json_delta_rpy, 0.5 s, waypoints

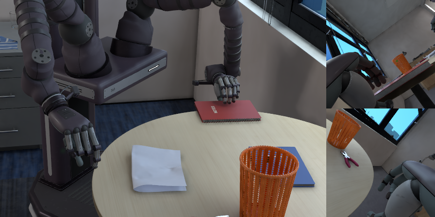R 489 -659 870, 33 -7 -94, 92 -20 34, 29, tips 15 10 140, 15 73 140, 6 35 80, -9 32 70, -22 32 63. L 508 93 749, 55 -66 -51, -33 39 -86, 36, tips 15 -16 140, 21 -67 141, 4 -68 141, -12 -68 136, -27 -70 121. Camera 1252 -1554 1589, -47 77 -43, 84 54 4

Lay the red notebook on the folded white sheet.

{"right": {"position": {"x": -0.7, "y": -0.4, "z": 0.5}, "thumb": {"thumb_x": 0.3, "thumb_y": 0.1, "thumb_z": 0.0}, "index": {"index_x": 0.0, "index_y": -0.1, "index_z": 0.0}, "middle": {"middle_x": 0.0, "middle_y": 0.0, "middle_z": 0.1}, "ring": {"ring_x": 0.0, "ring_y": 0.0, "ring_z": 0.1}, "little": {"little_x": 0.0, "little_y": 0.0, "little_z": 0.1}}, "left": {"position": {"x": 0.3, "y": -0.4, "z": 0.0}, "rotation": {"roll": -0.2, "pitch": -0.3, "yaw": 0.0}, "grip": 0.21, "thumb": {"thumb_x": 0.0, "thumb_y": -6.7, "thumb_z": -0.5}, "index": {"index_x": 0.0, "index_y": 7.4, "index_z": -0.5}, "middle": {"middle_x": 0.0, "middle_y": 6.0, "middle_z": 0.0}, "ring": {"ring_x": 0.0, "ring_y": 5.8, "ring_z": 0.0}, "little": {"little_x": 0.0, "little_y": 6.4, "little_z": 0.0}}}
